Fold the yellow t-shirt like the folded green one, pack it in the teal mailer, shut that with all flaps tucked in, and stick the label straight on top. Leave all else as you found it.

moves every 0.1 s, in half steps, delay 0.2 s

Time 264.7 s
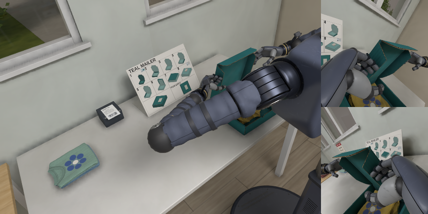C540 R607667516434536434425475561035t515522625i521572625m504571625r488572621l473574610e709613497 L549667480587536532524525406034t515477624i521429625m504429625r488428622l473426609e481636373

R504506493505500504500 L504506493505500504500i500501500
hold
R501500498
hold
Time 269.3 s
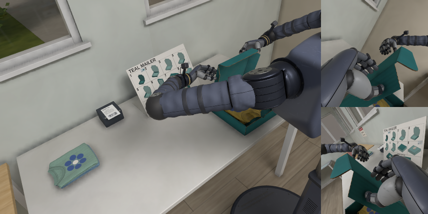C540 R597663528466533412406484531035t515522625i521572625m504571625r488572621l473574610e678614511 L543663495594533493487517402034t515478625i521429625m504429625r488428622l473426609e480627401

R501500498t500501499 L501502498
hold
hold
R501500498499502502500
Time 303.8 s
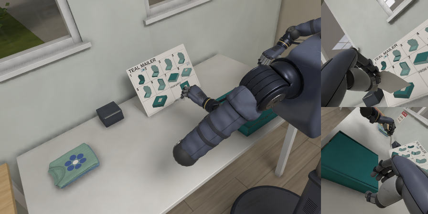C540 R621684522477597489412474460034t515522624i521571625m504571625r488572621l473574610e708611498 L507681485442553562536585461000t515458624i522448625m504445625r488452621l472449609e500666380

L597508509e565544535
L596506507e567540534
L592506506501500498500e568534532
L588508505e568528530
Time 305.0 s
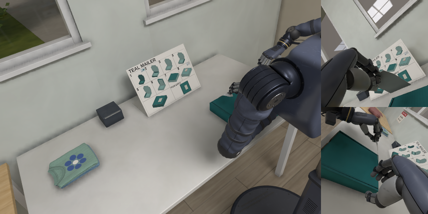C540 R621684522477597489412474460034t515522624i521571625m504571625r488572621l473574610e708610498 L569686489440553560537585462000t515458624i522448625m504445625r488452621l472449609e543687400

L549506497e537500515
L542506498
L535504500
L521502500
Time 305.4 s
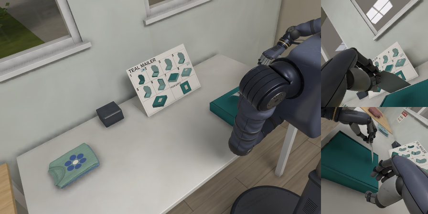C540 R621684522477597489412474460034t515522624i521571625m504571625r488572621l473574610e708611498 L581687488440553560537585462000t515458624i522448625m504445625r488452621l472449609e554687403

hold
hold
hold
hold
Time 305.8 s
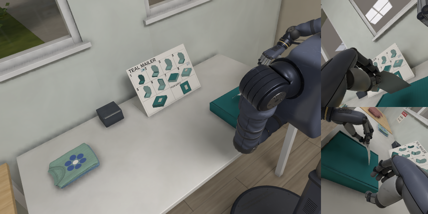C540 R621684522477597489412474460034t515522624i521571625m504571625r488572621l473574610e708611498 L586688488440553560537585462000t515458624i522448625m504445625r488452621l472449609e558687404

Rt500503500i500497500m500496500r500496500l500497500 L501500498500498500500
Rt500504500i500496500r500495500 L502502499
Rm500496500r500495500l500496500 L504502499
R498500499t500503500i500496500m500496500r500495500l500496500 L504504499
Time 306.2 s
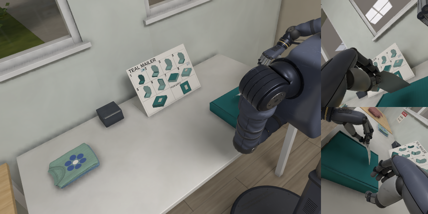C540 R621684522477597489412474460034t515523624i521571625m504571625r488572621l473574610e708611498 L586688488440553560537585462000t515458624i522448625m504445625r488452621l472449609e558687404

R496500499t500503500m500496500r500495500l500496500 L504504499499498502500
R494502498i500496500m500496500r500495500l500495500 L504506501
R495502496t500503500i500496500m500496500r500495500l500495500 L504506501t502492497m501503498
R495502496t500503500i500496500m500496500r500495500l500494500 L504508499
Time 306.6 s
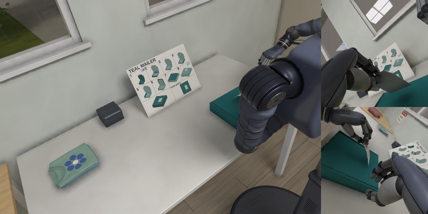C540 R620684522477597489412474460023t515527624i521566625m504565625r488564622l473568610e708611498 L587689488439553559537585463000t515458624i522448625m504445625r488452621l472449609e559687404

R491502495t500503500i500496500m500495500r500495500l500494500e501514498 L504508499498498501500
R489502495t500503500i500496500m500495500r500497500 L502508499
R487504494500498500500t500504500i500496500 L501510498
R479504492i500496500 L501512498
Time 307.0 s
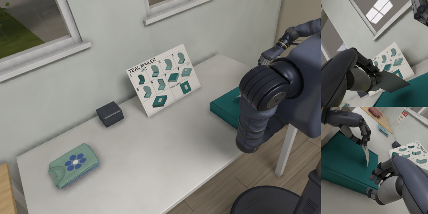C540 R619685521477597489412474460015t515531624i521561625m504560625r488558622l473561610e708612498 L588690488438553558537585462000t515458624i522448625m504445625r488452621l472449609e561687404

R474508490501498498500t499504500 L498514499
R470510487503496497500t499502500i499500500 L501514498
R469512485504496495500t500504499i500498500m500498500 L504514495
R467512484502496494500t500502500i500499500m501500500 L507512492
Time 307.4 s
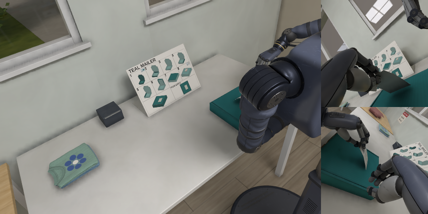C540 R616686520477597489413475459007t516534624i521557625m504556625r488556622l473559610e705613500 L588693488437553557537585462000t515458624i522448625m504445625r488452621l472449609e561687404

R465512484504494495500t500504499i500498499m500499499 L507512490
R463514483504494493500t500500501i500501500m500501500e463496520 L505512489
R459514482504496493500t500502499i500499500m500499500e463492520 L505512489
R457516481504496493500t501506498i500496499m500498500e457496521 L505514491
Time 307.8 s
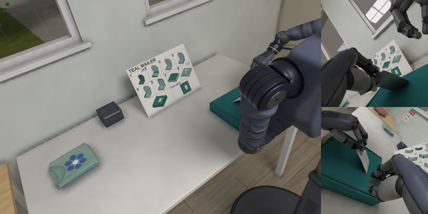C540 R608689516482598490413480454002t515538624i521555625m504555625r488556622l473559610e699614503 L589696486437553557537585462000t515458624i522448625m504445625r488452621l472449609e562687403

R458518480505494491500t500499500i500501500m500500501e457494519 L504512493
R460518480506494493500i500502501e455492518 L504510493
R464516479504496495500 L504510495
R468512482504496495500m500501500 L503508497
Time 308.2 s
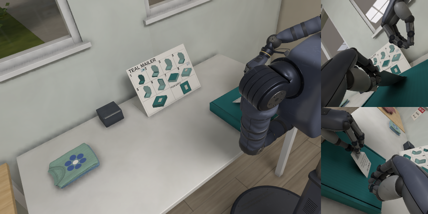C540 R599693512489599493414487451000t515541623i521554625m504554625r488556622l473559610e690612508 L590699484437553557537585462000t515458624i522448625m504445625r488452621l472449609e563687401

R473510484503496497500 L503508497
R479510486503498497500t500500501 L501508496
R482508489501498496500 L501506498
R486504492501498498500 L501504498
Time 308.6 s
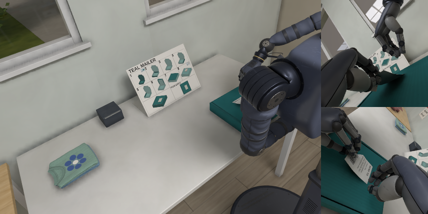C540 R592696508492600495415491447003t515538624i521556626m504556626r488556622l473559610e681612511 L591701483437553557537585462000t515458624i522448625m504445625r488452621l472449609e564688401

R491504495
hold
hold
hold
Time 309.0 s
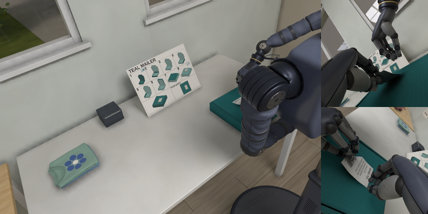C540 R589697506494600496416493446003t515538625i521556626m504556626r488556622l473559610e677612511 L591702483437553557537585462000t515458624i522448625m504445625r488452621l472449609e564688400

R493500494 L500500500t502492497i499509496m500502499
R485504487502498499500
R478508483503498497500
R474510482501500496500
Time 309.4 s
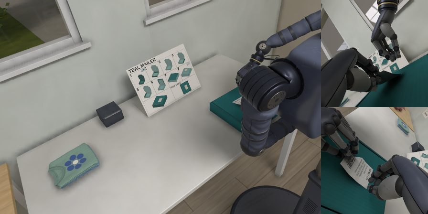C540 R588698505494600496416493446003t515538625i521556626m504556626r488556622l473559610e677612512 L591702483437553557537585462000t515459624i522449625m504445625r488452621l472449609e564688400

R475516480504500495500e463492506
R476520481504500495500e461490505
R478522483e462502503
R483522487501500498500
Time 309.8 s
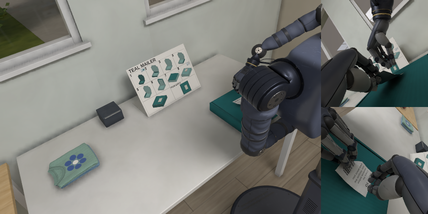C540 R583701501498600498416497446003t515538625i521556626m504556626r488556622l473559610e670612513 L591702483437553557537585462000t515459624i522449625m504445625r488452621l472449609e564688400

R488522490502500499500
R493518494502500499500
R497510497
hold
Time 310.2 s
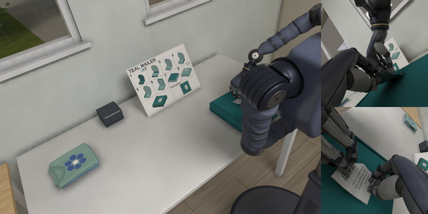C540 R580705499499600499416499445003t515538625i521556626m504556626r488556622l473559610e663612513 L591702483437553557537585462000t515459624i522449625m504445625r488452621l472449609e564687400

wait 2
R498500499
R498502499
R500506500
R500506500
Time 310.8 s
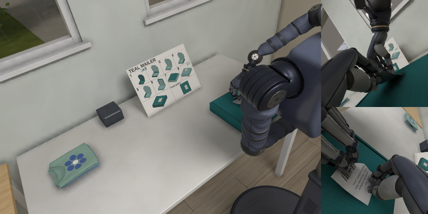C540 R579707499500600500416500446003t515538625i521556626m504556626r488556622l473559610e662613513 L591702483437553557537585462000t515459624i522449625m504445625r488452621l472449609e564687400

R500506500
R500506500
R500506500
R500506500
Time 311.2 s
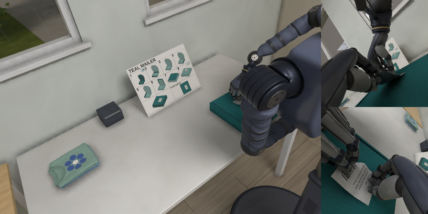C540 R579708499500600500416500446003t515538625i521556626m504556626r488556622l473559610e662614513 L591702483437553557537585462000t515459624i522449625m504445625r488452621l472449609e564687400

R500506500
R500506500
R500508500
R500510500
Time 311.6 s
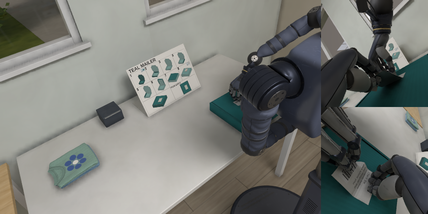C540 R579709499500600500416499446003t515538625i521555626m504556626r488556622l473559610e662615513 L591702483437553557537585462000t515459624i522449625m504445625r488452621l472449609e564687400

R500500500
hold
hold
L500500500
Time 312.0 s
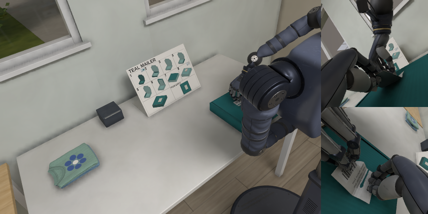C540 R579709499500600500416500446002t516538625i521555626m504556625r488556622l473559610e662615513 L591702483437553557537585462000t515459624i522449625m504445625r488452621l472449609e564687400

hold
hold
Rt500499499 Li498507497r500497500l500498500
Lt503491497i499506498
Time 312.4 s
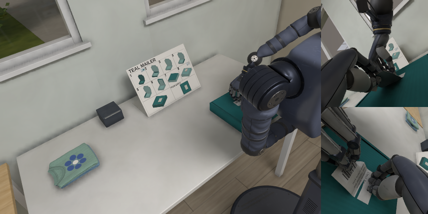C540 R579709499500600500416500446002t515538625i521555626m504556625r488556622l473559610e662615513 L591702483437553557537585462000t515459624i522449625m504445625r488452621l472449609e564687400

R501500498 Ll500498500
Lr500497500l500497500
Rt500500501 Lt502492497
Lr501497500l499497501
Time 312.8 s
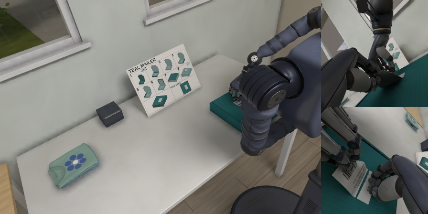C540 R579709499500600500416500446003t515537624i521555626m504556625r488556622l473559610e662615513 L591702483437553557537585462000t515458624i521448625m504445625r488449621l472447609e564687400

Lr501497500l499496501
hold
hold
R500502500 Lt501496499i500503499m500501500
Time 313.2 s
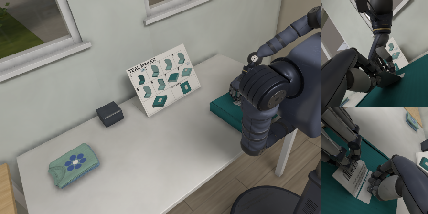C540 R579709498500600500416500446003t515537625i521555626m504556625r488556622l473559610e662615513 L591702483437553557537585462000t515459624i522448625m504445625r489445621l471443610e564687400

R500504500 Lt501500500i500500501m500500501r500501500l500502500
R500504500 Lt500502500i500498500m500498500r500499500l501500500
L500502500t500503500i500497500m500497500r500498500l500498500
Rt499500499 Lt500504500i500496500m500496500r500496500l500496500
